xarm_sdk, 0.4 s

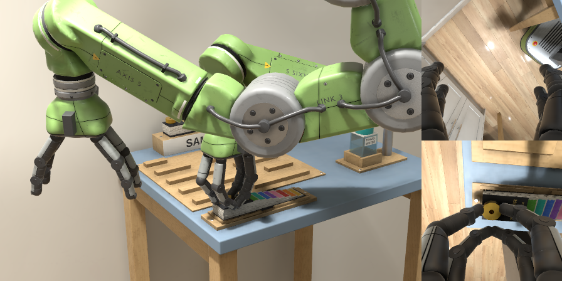R 363 99 890, 0 0 -100, -23 -97 0, 18, tips 19 -17 145, 18 17 146, -18 4 145, -18 -5 145. L 442 351 987, 6 -6 -100, -83 -56 -2, 126, tips 18 74 147, 18 -74 147, -18 -74 147, -18 74 147. Base. Camera -285 881 1368, 62 -71 -34, -76 -65 -3
right.set_servo_cartesian([363.3, 98.7, 890.2, -179.8, 0.0, -13.4])
right.set_gripper_position(124)
right.move_thumb(18.5, -17.0, 145.4)
right.move_index(18.4, 17.3, 145.6)
right.move_middle(-18.4, 4.3, 145.1)
right.move_ring(-18.4, -5.1, 145.2)
left.set_servo_cartesian([442.0, 350.8, 987.2, -178.9, -4.7, -55.7])
left.set_gripper_position(850)
left.move_thumb(18.4, 74.0, 146.6)
left.move_index(18.4, -74.1, 146.5)
left.move_middle(-18.4, -74.1, 146.5)
left.move_ring(-18.4, 74.1, 146.5)
base.move(0.0, 0.0, 0.0)

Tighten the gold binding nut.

right.set_servo_cartesian([364.0, 101.2, 890.5, -179.9, 0.1, -22.6])
right.set_gripper_position(23)
right.move_thumb(18.5, 7.2, 133.0)
right.move_index(18.4, -17.9, 126.2)
right.move_middle(-18.4, -28.6, 122.3)
right.move_ring(-18.4, 27.5, 121.8)
left.set_servo_cartesian([442.0, 350.6, 987.2, -178.9, -4.6, -55.7])
